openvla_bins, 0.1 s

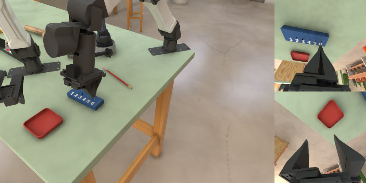R -317 28 450, 3 78 62, 94 -23 24, 75. L -138 7 595, -14 88 45, 86 34 -39, 0. Camera 451, 1 -75 -67

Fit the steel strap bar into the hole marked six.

128 128 128 128 128 128 255 128 129 130 128 129 128 1
